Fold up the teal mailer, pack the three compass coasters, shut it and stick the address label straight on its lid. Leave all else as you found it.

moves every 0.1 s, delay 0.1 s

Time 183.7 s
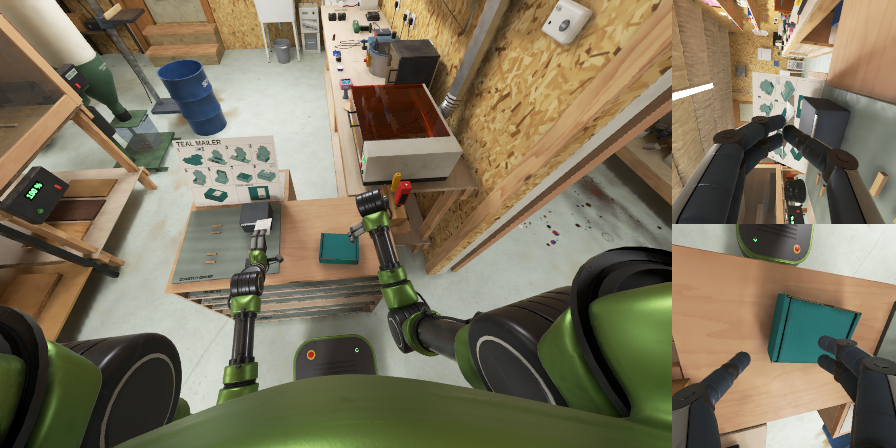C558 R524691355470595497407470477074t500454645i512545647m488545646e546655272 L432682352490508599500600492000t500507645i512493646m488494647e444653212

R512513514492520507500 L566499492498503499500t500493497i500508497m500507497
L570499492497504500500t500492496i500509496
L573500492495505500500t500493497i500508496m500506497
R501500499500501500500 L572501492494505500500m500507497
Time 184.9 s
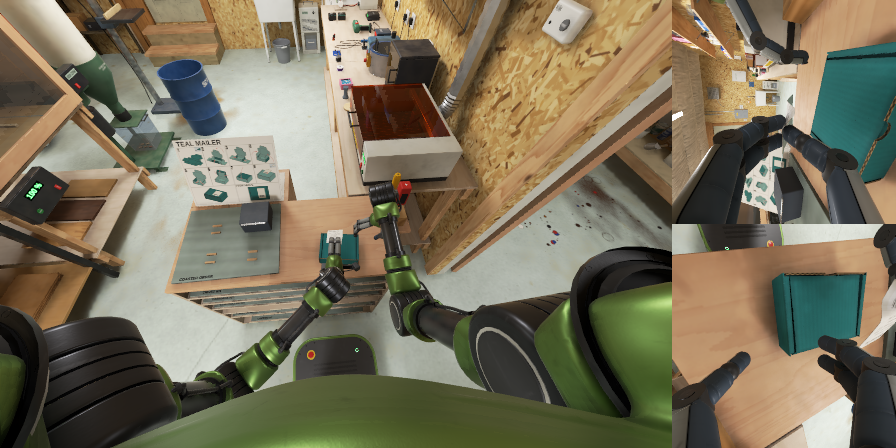C558 R528696360461592497408461504074t500454645i512545647m488545646e547653278 L500687345503528596499596472000t500506645i512494646m488495646e437657236

hold
Lt500495498i500506497m500505498
hold
hold
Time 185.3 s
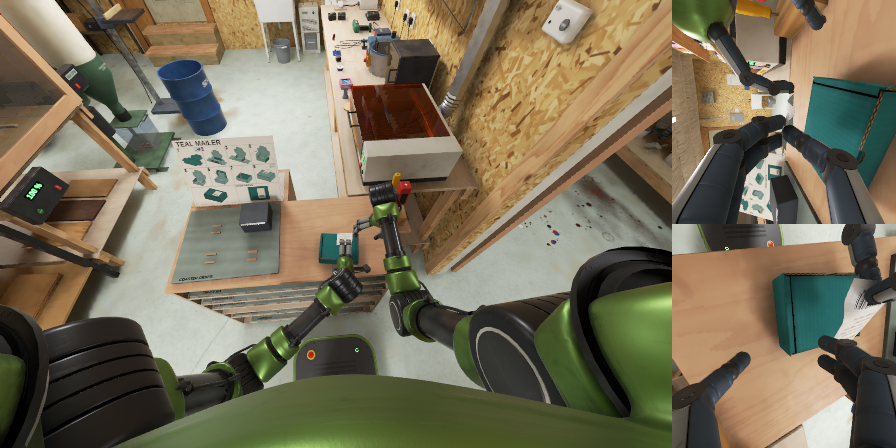C558 R528696360461592497408461504074t500454645i512545647m488545646e547653278 L506689345504531595498595469000t500506645i512493646m488495646e440657239

hold
L500509502498500500500
L501517505496500500500
L500523506
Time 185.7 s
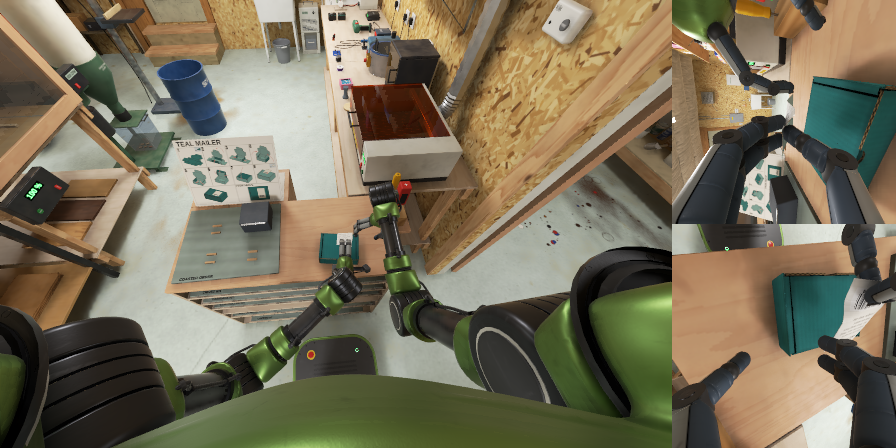C558 R528696360461592497408461504074t500454645i512545647m488545646e547653278 L506689345504531595498595469000t500506645i512493646m488494647e440657239

R498501499 L500523505497500500500
R489511496 L500518501494500500500
R480521492 L500513497489500500500
R475528489 L499508495486500500500
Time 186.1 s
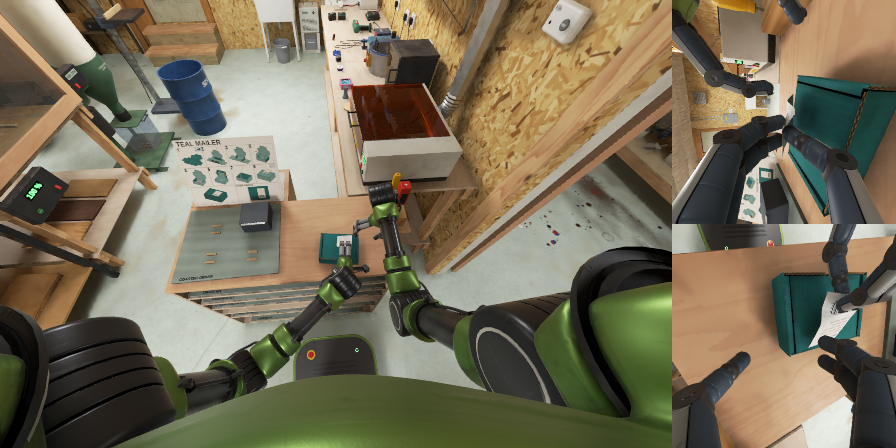C558 R527697360461592497408461504074t500454645i512545647m488545646e547653278 L506697347504536593498593464000t500506645i512493646m488494647e442657241

R476528490 L499505494486500500500
R482524492
R489520495
R495517496
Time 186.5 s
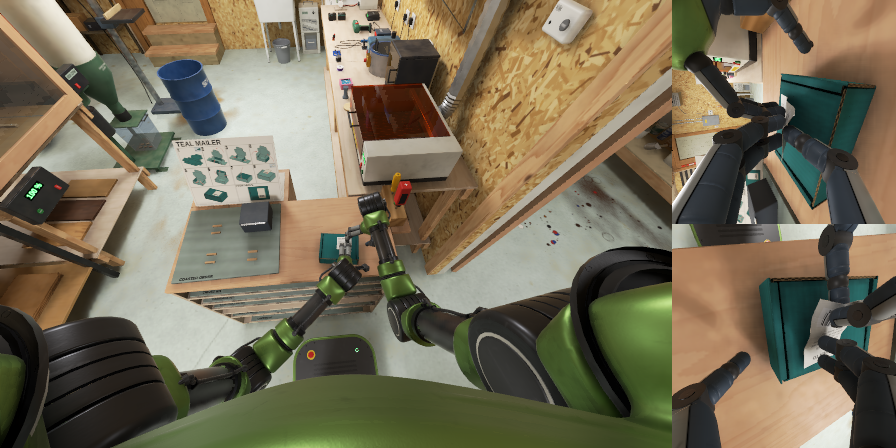C558 R520706357461592496408461504074t500454645i512545647m488545646e546654276 L506700345504549587498587451000t500506645i512493646m488494647e444657243

R498516497 L500500499t500497499i500505498m500505498
R499513497i500497501 Lt500498499i500501499m500502499
Ri500495501 L500499500500500500500t500501500i500499500m500500499
Ri500493501m500497501 Lt500501500i500497500m500498500
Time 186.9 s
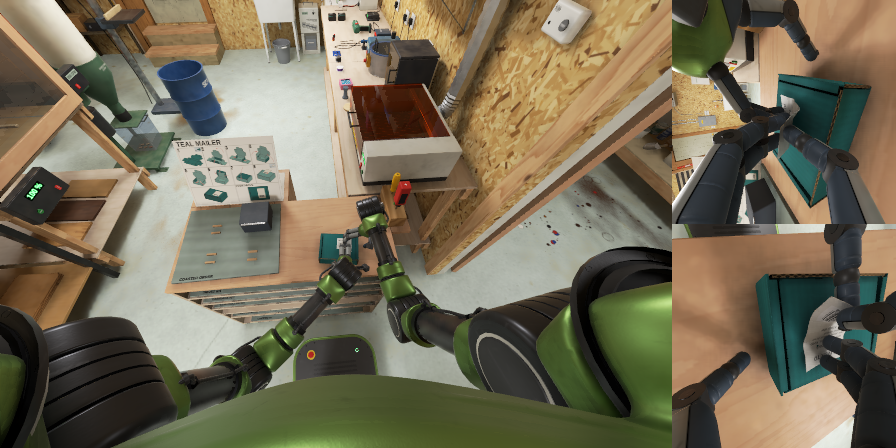C558 R519710357459591497409459504078t500454645i512550646m488548646e546654276 L506700345504550586498587450000t500508645i512494646m488494647e444657244

Ri500492501m500495501 Lt500502499i500496500m500497499
Ri500491501 Lt500503499i500495500m500496500
Ri500490501m500493502 Lt500507499i500493500m500492499
Ri500489501 Lt500507500m500493500
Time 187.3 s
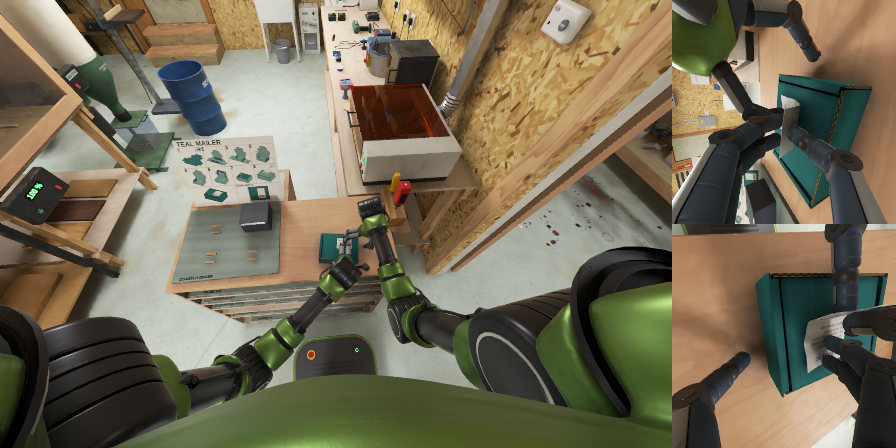C558 R519710358458591498409458504078t500454645i512550646m488549645e546654276 L506700346504550586498587450005t500512645i512490646m488491646e444657244

Ri500489501m500492502 Lt500506500
Ri500489501m500491503
Ri500489500
Ri500488500m500490502 Lt500499500
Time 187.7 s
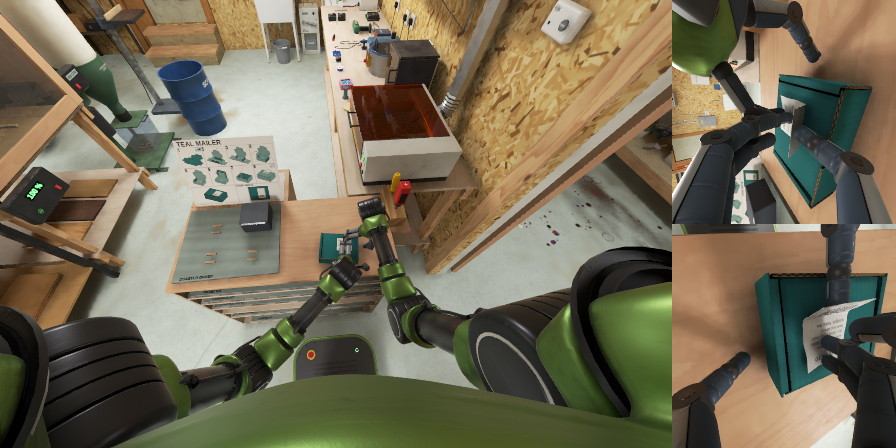C558 R519710358458591498409458504077t500454645i512548647m488549646e546654275 L506700346504550586498587450019t500521645i512484646m488484646e444657244

Rm500490502 Lt500498500
Rm500489502
Ri500489500m500489502 Lt500497499
Rm500488502
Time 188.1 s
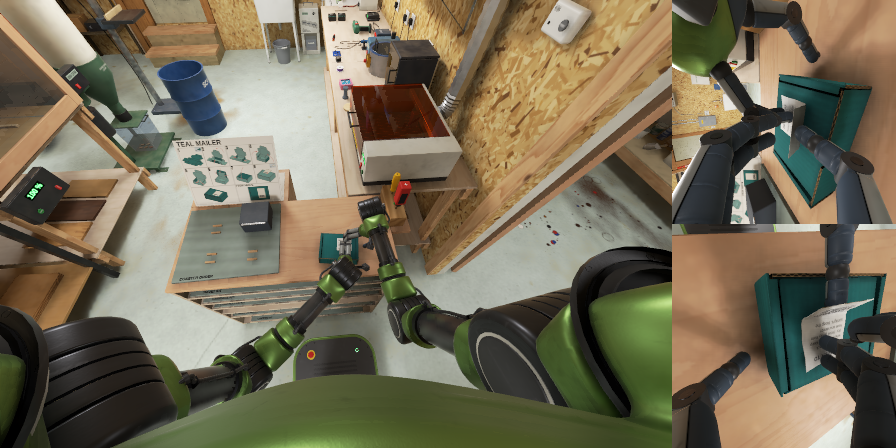C558 R519710358457590498410457504076t500454645i512546647m488548646e546654275 L506700346504550586498587450019t500520646i512484646m488484646e444657244

Lt500496499
Rm500488501 Lt500496500
Rm500487501
Ri500489499
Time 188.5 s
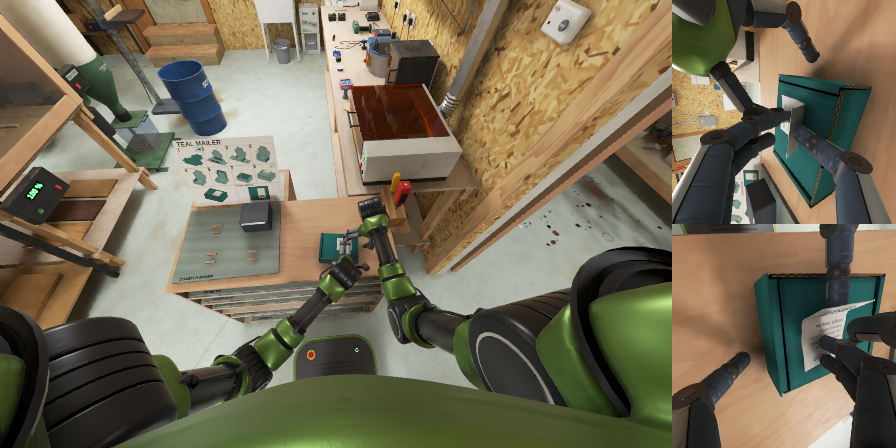C558 R519710358457590498410457504075t500454645i512545647m488547647e546654275 L506700346504550586498587450017t500518645i512484646m488484646e444657244

Rm500487501
Rm500486501 L499499498
L499499494
L499498490
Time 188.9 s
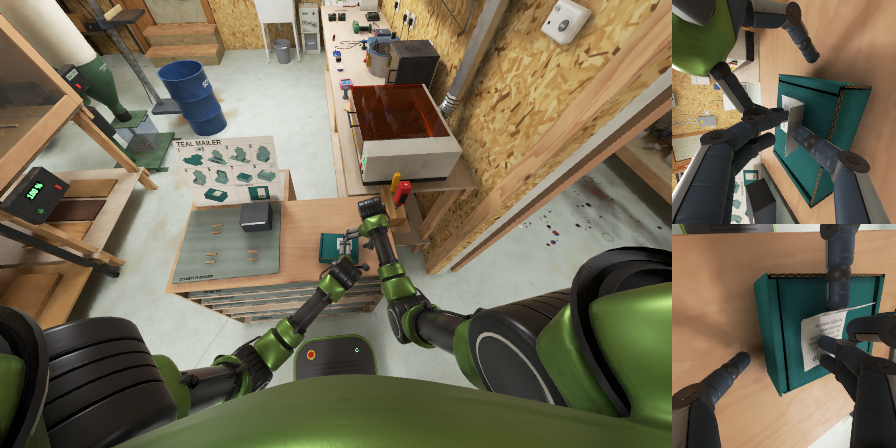C558 R518710358457590498410457504075t500454645i512545647m488547647e546654275 L506700346504550586498587450016t500517646i512484646m488484646e444657244

Rm500486500 L499498487
L499496485
Rm500485500 L499493483t500496498
L499490479
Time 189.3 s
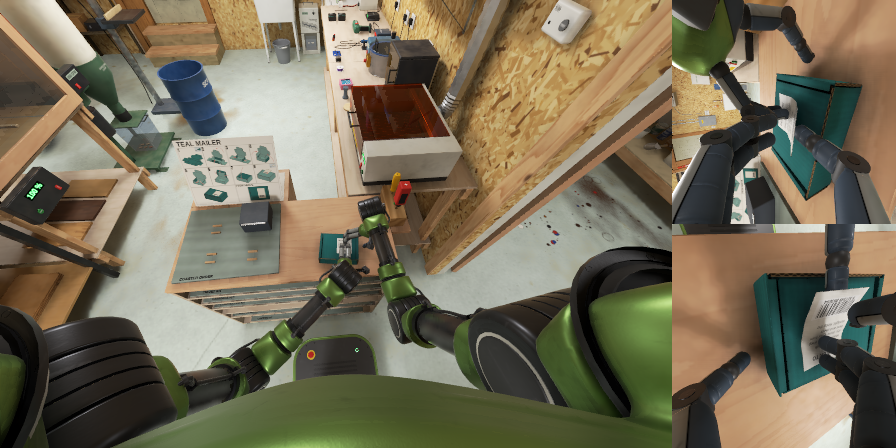C558 R518710357457590498410457503075t500454645i512545646m488546647e546654275 L506700342504550587498587450019t500520647i512484646m488484646e443657242

L499486477t500497498
R500503497i500492500m500484500 L486483481498503501500t500501500
R500493497 L463477486495508501500
R500482498i500493501m500484500 L445474490492512502500
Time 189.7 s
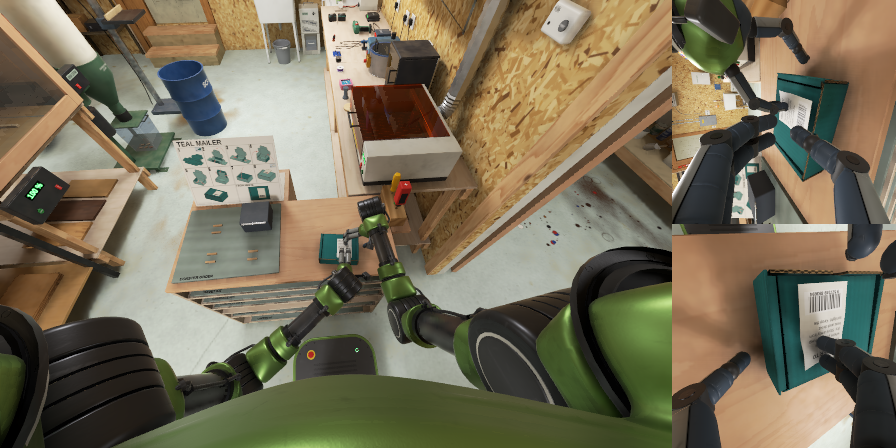C558 R518710358457590498410458504074t500454645i512543646m488546647e546654276 L505695336504550586498586450015t500516645i512484646m488484646e439657240

R500471499i500496501 L439473492491513501500
R497469499501495495500t500505500i500498500m500496499 L438473491491513502500
R492476498503486491500i500501500m500504500 L435471490491514502500
R487486498506477487500t500512500i500495500m500498500 L444475492492512502500
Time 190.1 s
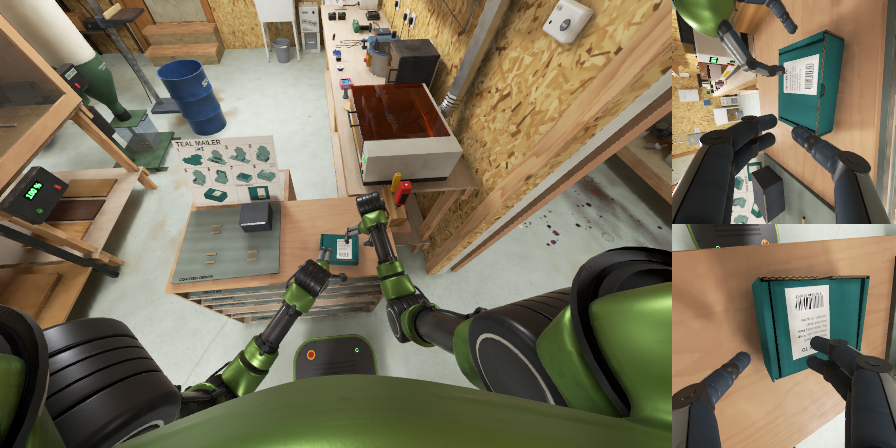C558 R519702357461592497408461503062t500455645i512537647m488532646e546654275 L487687332516559579489581442016t500517645i512484646m488484646e433656227

R484491498507472485500t500511500i500495500m500497500 L463484495495508501500
R483493497507471484500t500512500i500488500m500489500
R483494497507471484500t500511500i500490500m500495500
R483494496508471484500t500512500i500488500m500489500 L500500499
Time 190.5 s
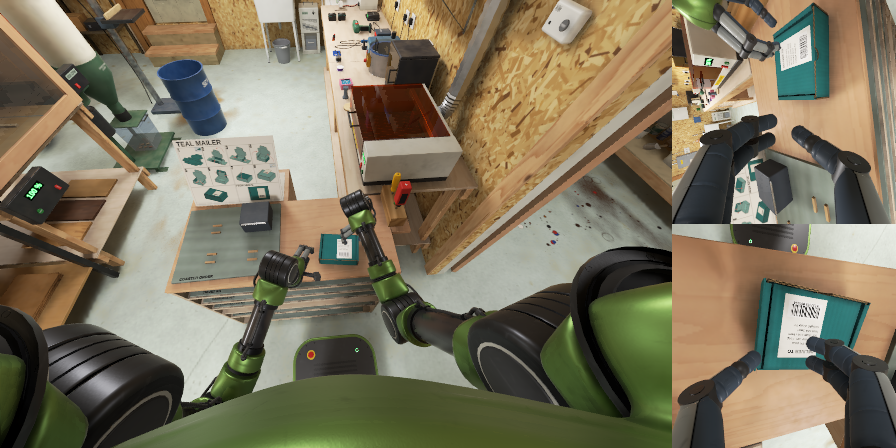C558 R514699356477597495406477474046t500467645i512531647m488530646e542654276 L473681330524564573481577438016t500517645i512484646m488484646e435655222

R483494496508471484500t500512500i500489500m500489500
R486494496507476487500t500502499i500497499m500497499
R491496497504485492500t500506498i500494498m500495498
R497499498502493496500t500501500i500499500m500499500
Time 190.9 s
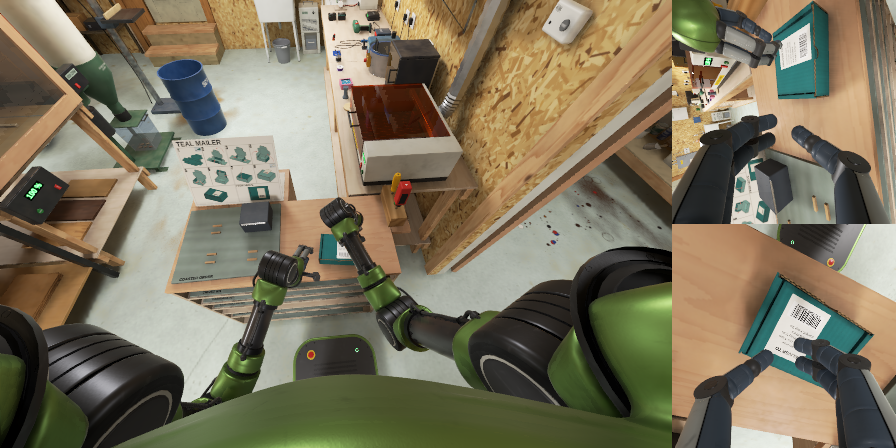C558 R509697355497600499417496444022t500480645i512519647m488519646e539654272 L472681330523564573481576438016t500517645i512484646m488484646e435655222

R500500499t500505499i500496499m500496500
Rt500507498i500494499m500494499
Rt500501501i500499501m500499501
R501500499t500499501i500500501m500500501
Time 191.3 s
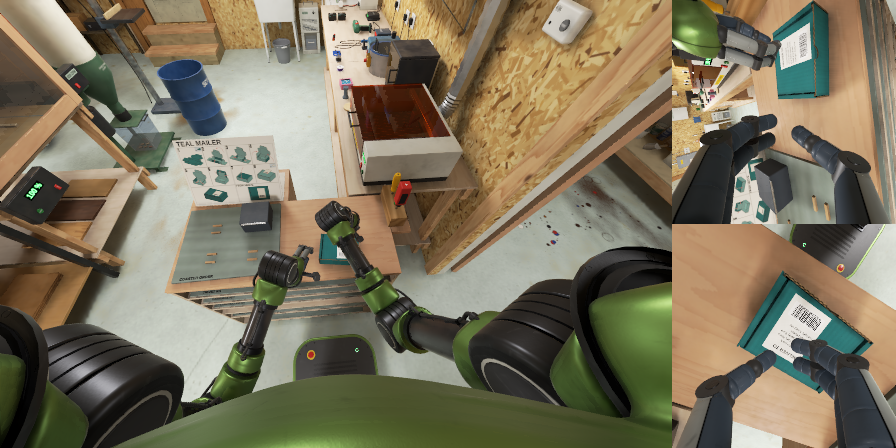C558 R508697355500600500421500439014t500484644i512515645m488516646e539654272 L472681330523564573481576438016t500517645i512484646m488484646e435655222

R502505497t500497502i500502501
R504511495500501500500
R505515494
R505516494
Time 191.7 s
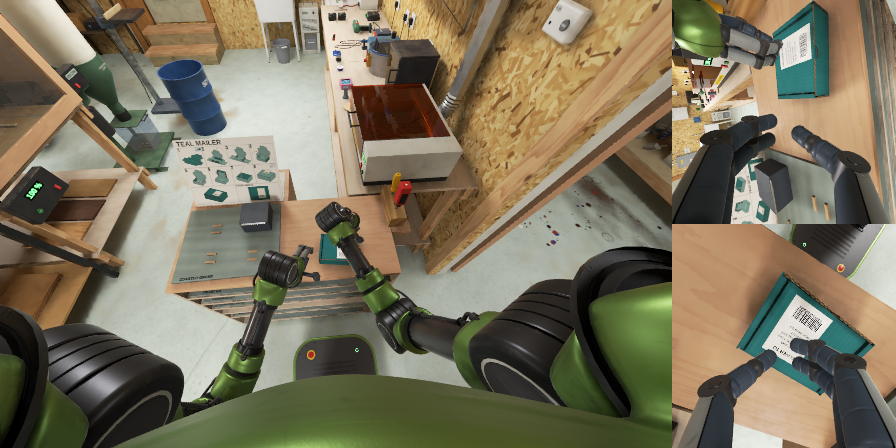C558 R509698355500600500421500439015t500483645i512515646m488516646e540654271 L472681330523564573481576438016t500517645i512484646m488484646e435655222

R504517497500501501500
R502517498
R501513493
R500507486
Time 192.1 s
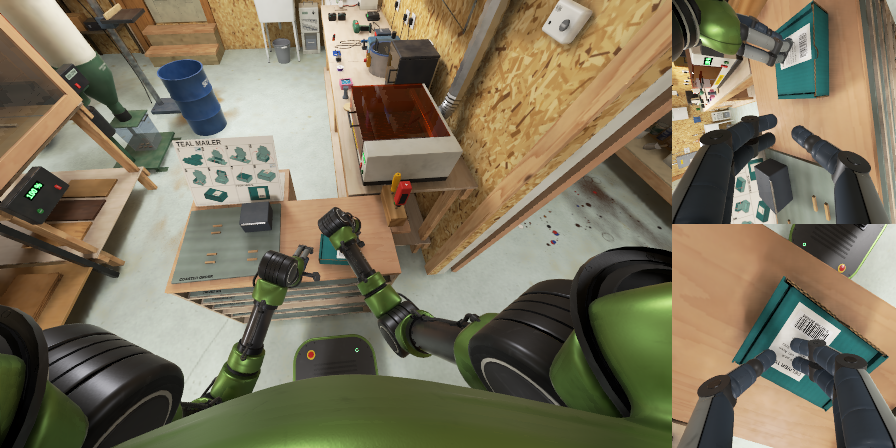C558 R510704354500600500420500440016t500483645i512515646m488516647e541655270 L472681330523564573481576438016t500517645i512484646m488484646e435655222

R499505480
R499504477
R500504477
R499503479
